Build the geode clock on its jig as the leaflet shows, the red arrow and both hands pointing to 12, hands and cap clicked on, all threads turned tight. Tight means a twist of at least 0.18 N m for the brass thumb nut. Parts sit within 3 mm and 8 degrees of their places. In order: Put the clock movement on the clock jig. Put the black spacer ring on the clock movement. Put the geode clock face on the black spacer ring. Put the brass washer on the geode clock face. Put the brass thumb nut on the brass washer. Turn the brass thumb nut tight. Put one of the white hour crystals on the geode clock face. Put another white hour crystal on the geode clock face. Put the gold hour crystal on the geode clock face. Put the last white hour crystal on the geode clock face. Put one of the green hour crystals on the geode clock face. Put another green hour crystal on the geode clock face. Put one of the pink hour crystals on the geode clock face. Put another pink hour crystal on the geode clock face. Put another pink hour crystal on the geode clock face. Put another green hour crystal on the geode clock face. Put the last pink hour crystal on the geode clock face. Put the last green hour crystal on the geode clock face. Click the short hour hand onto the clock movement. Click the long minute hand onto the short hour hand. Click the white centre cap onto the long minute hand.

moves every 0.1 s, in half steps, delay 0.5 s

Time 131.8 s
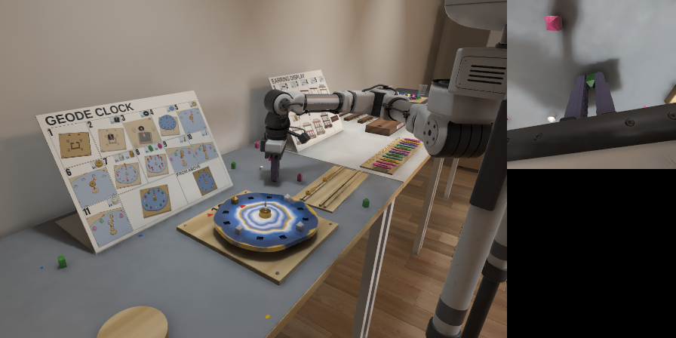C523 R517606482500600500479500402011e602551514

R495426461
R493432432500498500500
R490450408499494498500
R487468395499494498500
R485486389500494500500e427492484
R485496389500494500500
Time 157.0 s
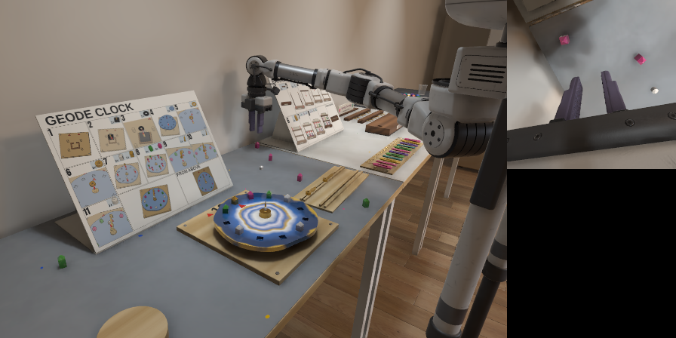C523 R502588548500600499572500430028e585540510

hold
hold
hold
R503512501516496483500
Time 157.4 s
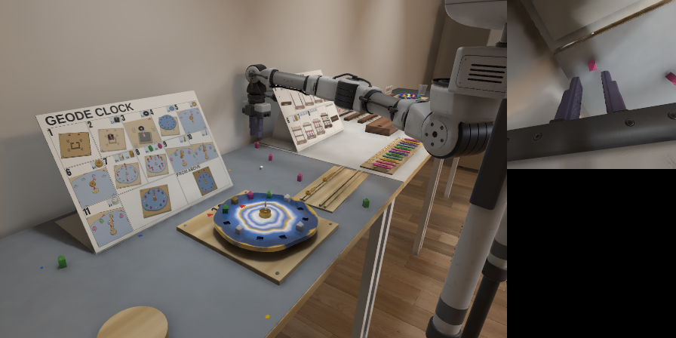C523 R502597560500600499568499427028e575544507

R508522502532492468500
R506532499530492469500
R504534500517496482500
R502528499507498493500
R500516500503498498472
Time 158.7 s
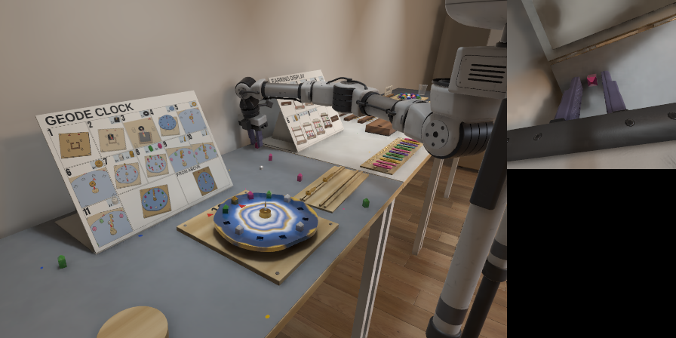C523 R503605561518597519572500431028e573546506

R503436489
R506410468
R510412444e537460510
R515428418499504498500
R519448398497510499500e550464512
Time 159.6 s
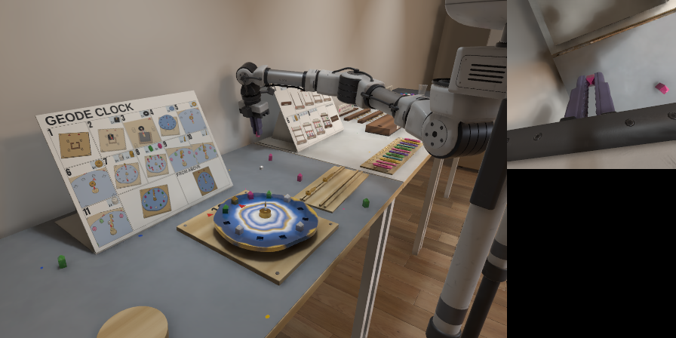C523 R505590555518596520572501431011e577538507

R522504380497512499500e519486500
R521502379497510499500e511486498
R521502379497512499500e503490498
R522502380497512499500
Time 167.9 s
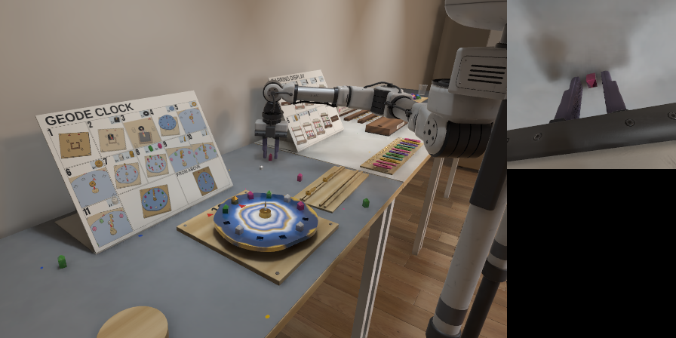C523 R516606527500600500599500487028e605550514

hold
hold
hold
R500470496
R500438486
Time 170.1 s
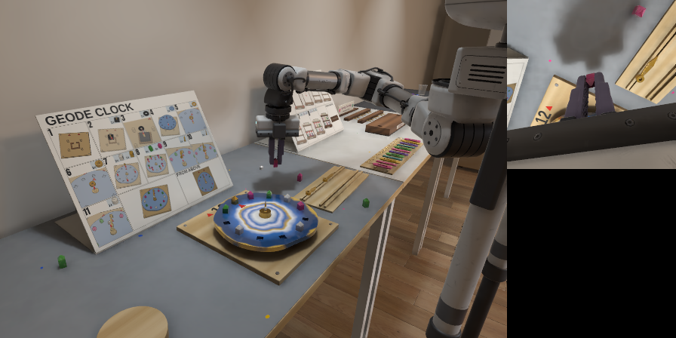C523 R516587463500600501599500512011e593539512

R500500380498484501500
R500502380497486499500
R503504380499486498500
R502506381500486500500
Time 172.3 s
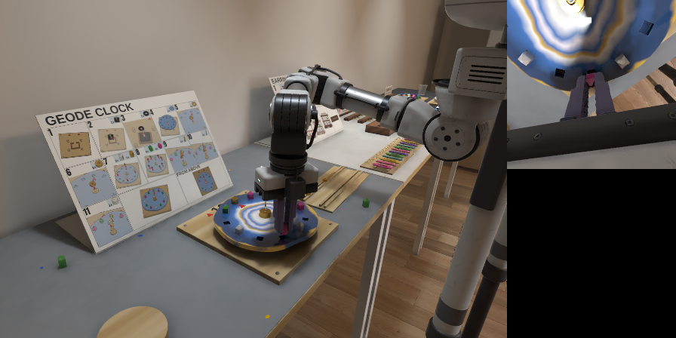C523 R517593391500600500592500538011e540534479

R500506500
hold
hold
R500502500500500500511
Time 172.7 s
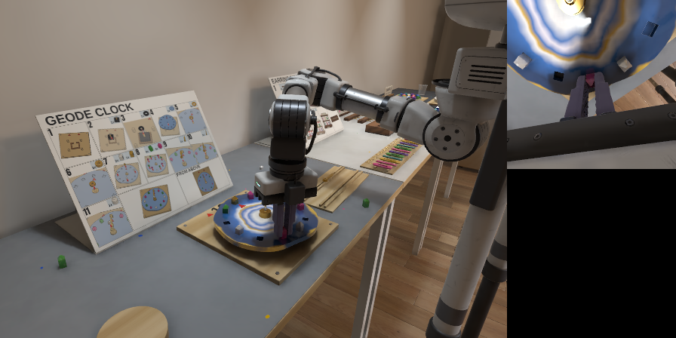C523 R517595391500600500592500538011e540535479

hold
hold
hold
hold
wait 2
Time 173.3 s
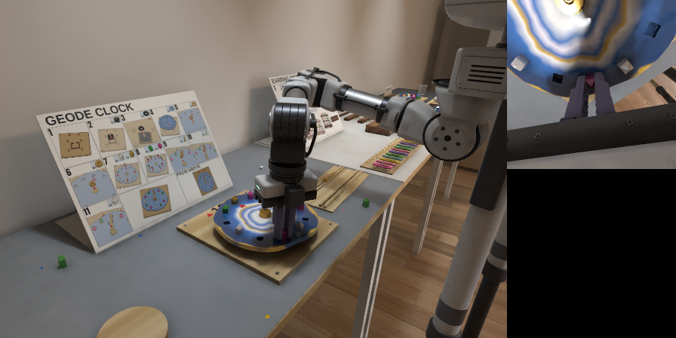C523 R517596391500600500592500538011e539536479

hold
R502470503
R509440511500500500506
R526432538501502502500
R549448568
R562468589500504500500
R566482595501504497500
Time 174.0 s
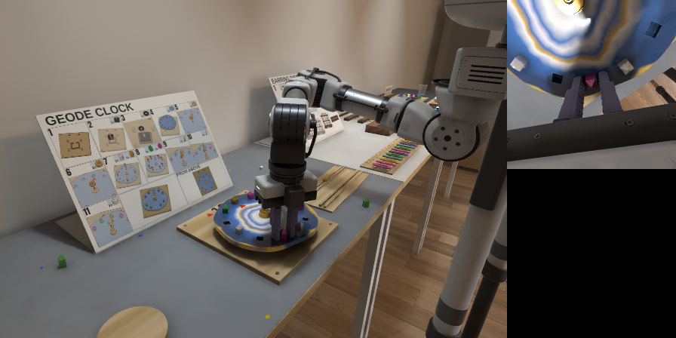C523 R517597391500600500592500538022e539536479

R567494597501504497500
R567500597502504499500e611524577
R567502600502506499500e622532570
R562500600502506499500
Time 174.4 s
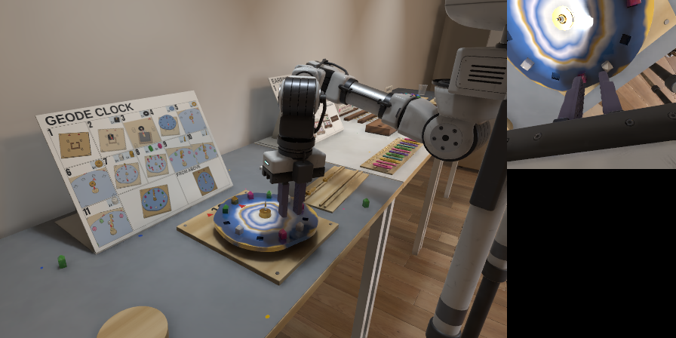C523 R522585398499600500593501538024e546530485

R547500605501506497500
R533500609e650504536
R531502615501504497500e659496524
R542502620502506499500e670484505
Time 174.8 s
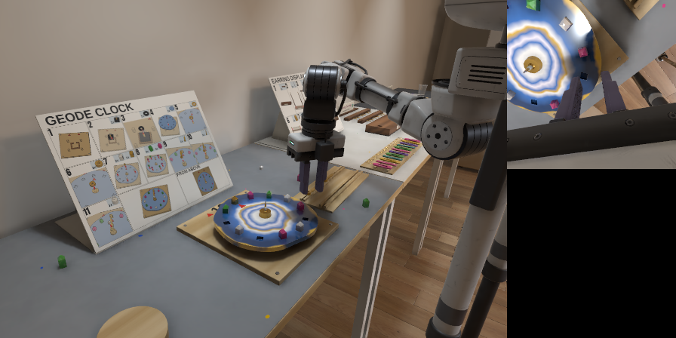C523 R535583417500600500594500535028e567532502

R558500619502506499500e676500492
R570500617502506499500e682490471
R581500607e676504457
R590500599502506499500e667500439
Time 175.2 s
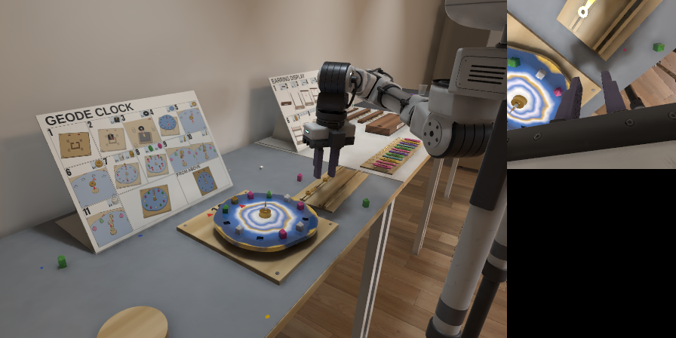C523 R545583438500600500595500532028e595538512

R596500586e656500424
R599500575502506499500e639504416
R592500565e617492411
R581498558499504498500e590492421
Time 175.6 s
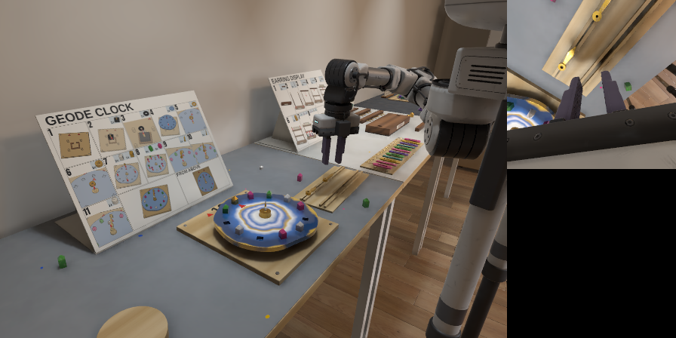C523 R556583461500600500596500528028e631536511

R557500547499504498500
R534500535
R514502519
R504500507
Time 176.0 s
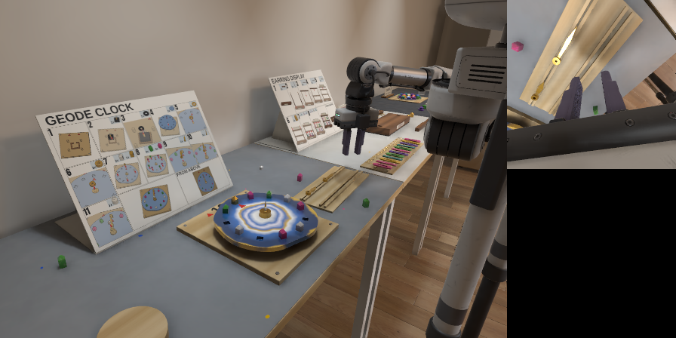C523 R574583479500600500597500525028e663537496

hold
hold
B499501500
B497505500
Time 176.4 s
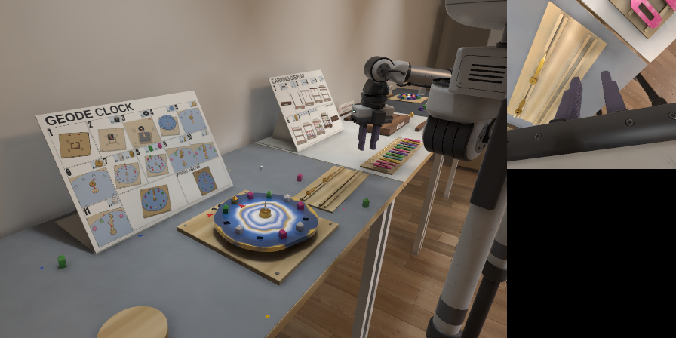C523 R587583489500600499597500522028e676538484

B495510500
B493516500
B490521500
B488527500
B485531500
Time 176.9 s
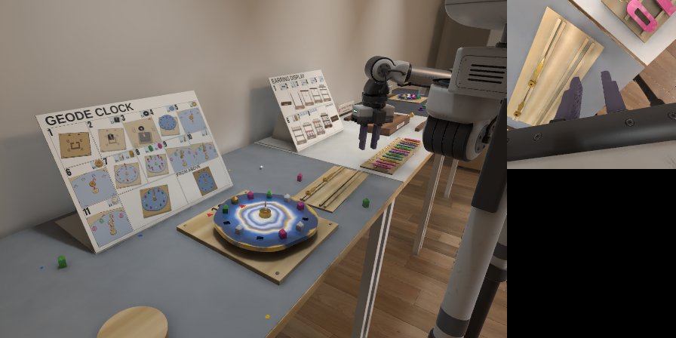C523 R587583490500600500597500522028e676538483

B484535500
B482538501
B481541501
B480543500
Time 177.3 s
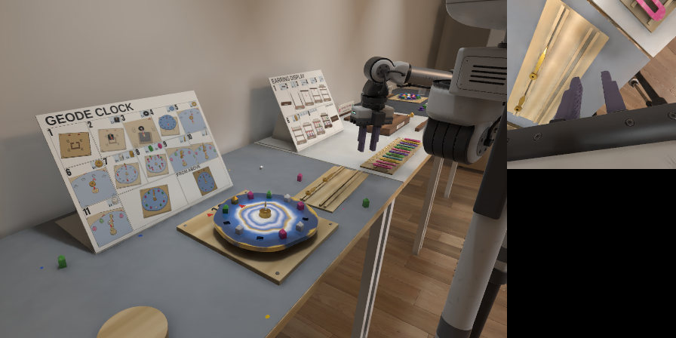C523 R585583485500600500597500522028e674538478

B479545500
B478546500
B478546500
B479545500
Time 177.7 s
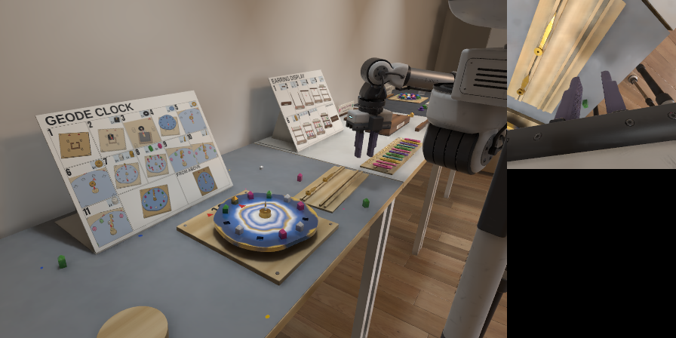C523 R578583471500600500597500522028e667538464

B480544500
B481542501
B482540501
B483536500
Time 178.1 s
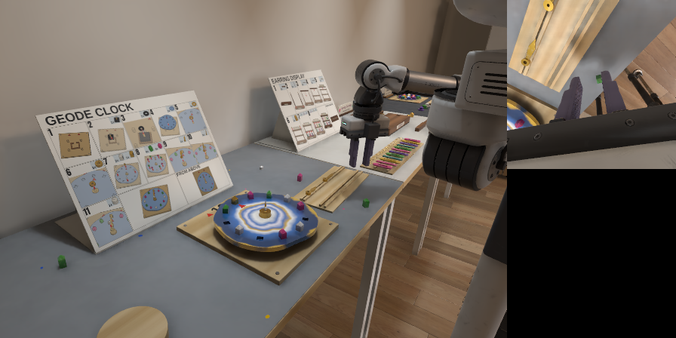C523 R569583453500600500597500522028e659538446

B485532500
B487528500
B489523500
B491518500
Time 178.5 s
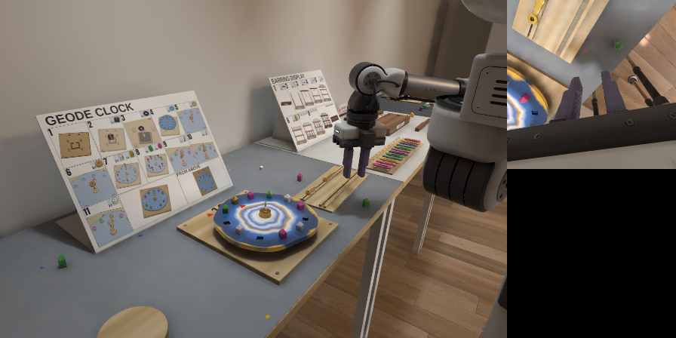C523 R561583435500600500597500522028e650538428

B494512500
B497507500
hold
hold
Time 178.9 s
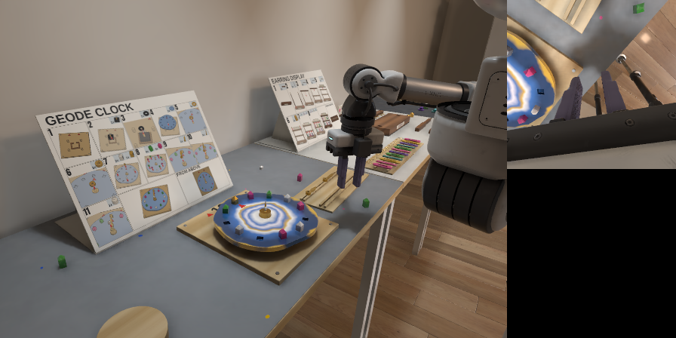C523 R555583421500600500597500523028e644538415

hold
hold
hold
R516504518e516498483
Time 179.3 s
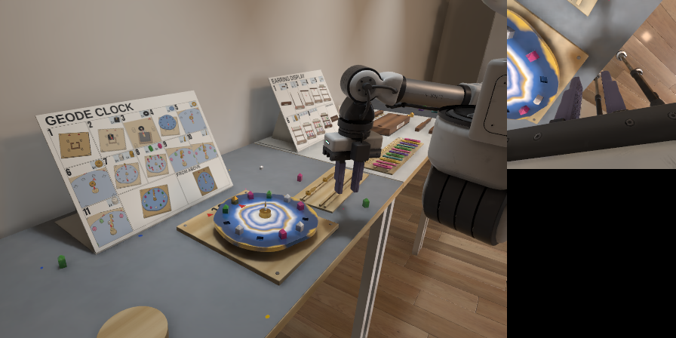C523 R552583415500600500597500523028e641538409

R536506539e528480462
R554510561e538488451
R565514570e534504453
R568522576500502500500e532528461
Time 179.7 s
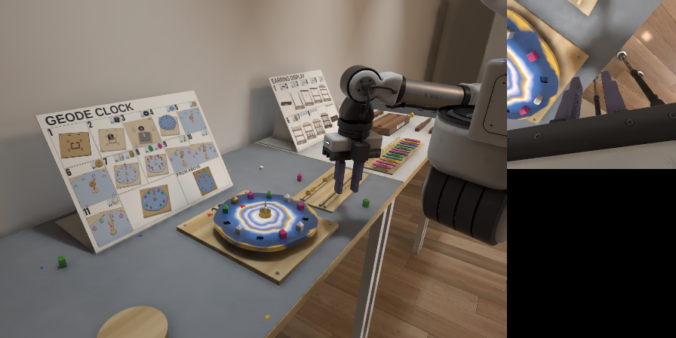C523 R552583416500600500597500523028e641538409

R568526576e527526467
R563534572e520532476
R558544563e513532483
R539548544
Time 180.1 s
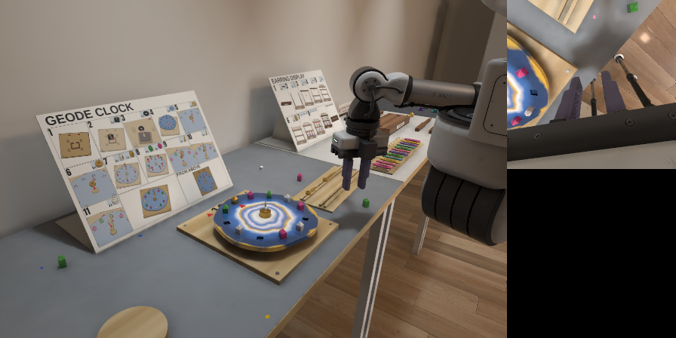C523 R560584424500600500597500523028e646536403

R522544524
R508528509
hold
hold
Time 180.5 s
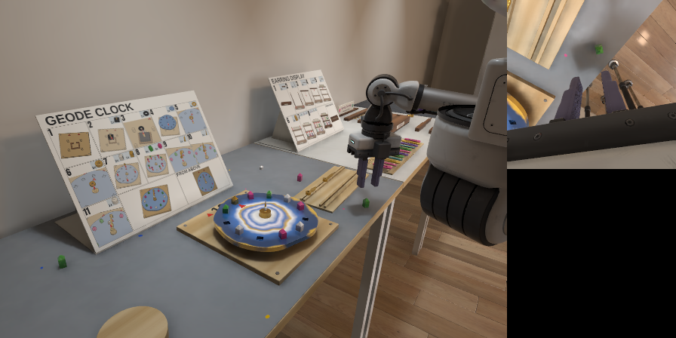C523 R573590439500600499598501522028e651541396

hold
hold
hold
R498500501
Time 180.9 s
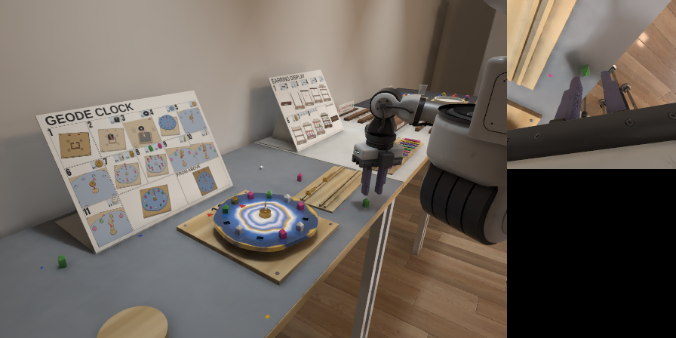C523 R577598444500600500598500522028e653546394

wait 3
R493514500
R487530501500502500500
R485538502
R491534501
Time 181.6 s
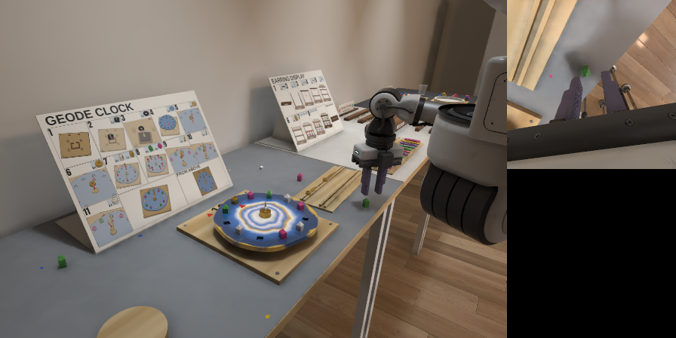C523 R577598444500600500598500522028e653546395

R497522499
R500512500
hold
R500502500
R500500500500500500472
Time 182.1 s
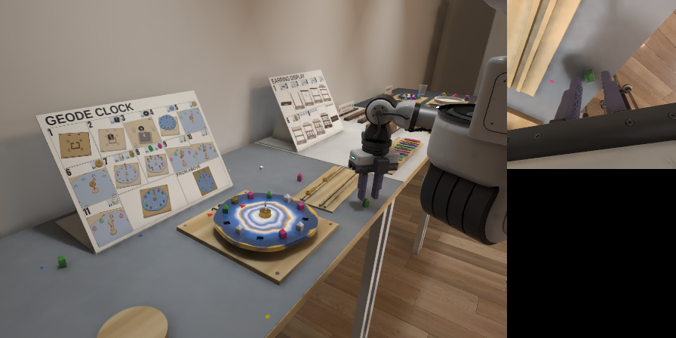C523 R575602444500600500598500521028e652548396

hold
hold
hold
hold
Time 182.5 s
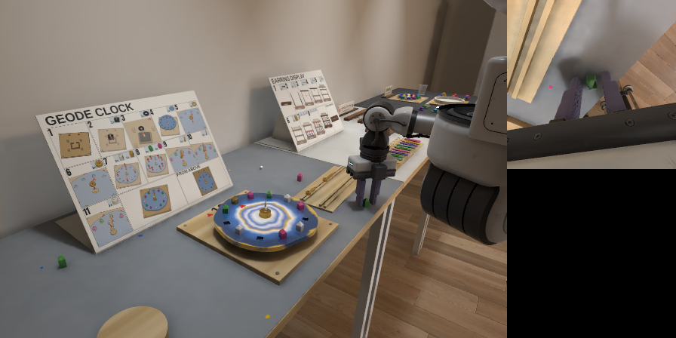C523 R574606444500600500598500521028e652550396

hold
hold
hold
R498474497
R491448494
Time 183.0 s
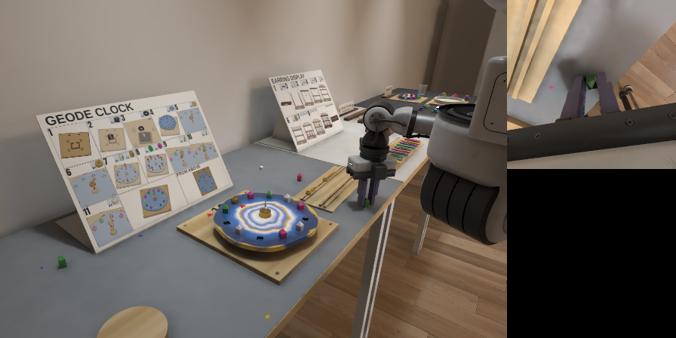C523 R574606444500600500598500521012e651550396

R472430477
R452434461500504500500
R434448447500512500500
R424466439500520500500
R418482433500524500500
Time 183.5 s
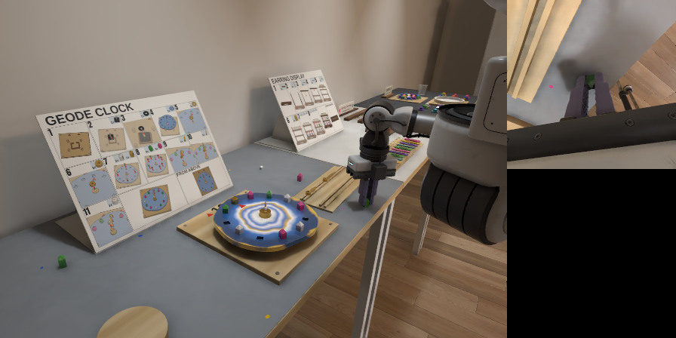C523 R574602444500600500598500521011e651547397

R417492434500526500500
R417498434499526503500
R417502434499524503500
R418504433499522503500
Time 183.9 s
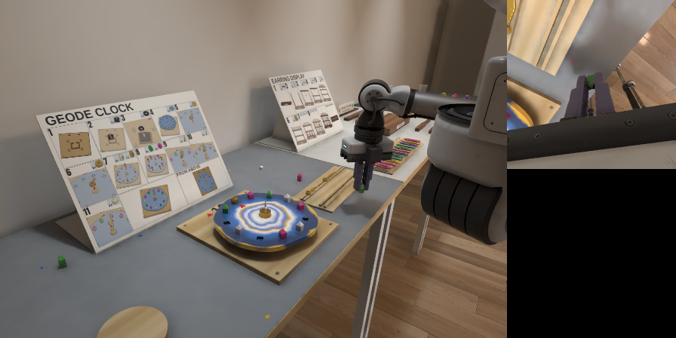C523 R566591437500600500599500517011e648541401

R421506436498520501500
R437510447
R455514462
R477510481501502502500
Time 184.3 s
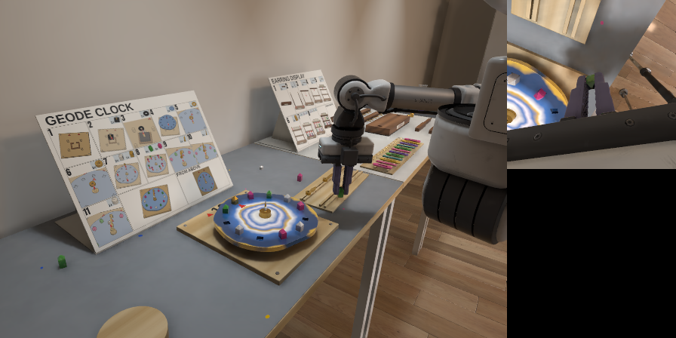C523 R550589424501600500600499500011e639535411

hold
hold
hold
R500500500
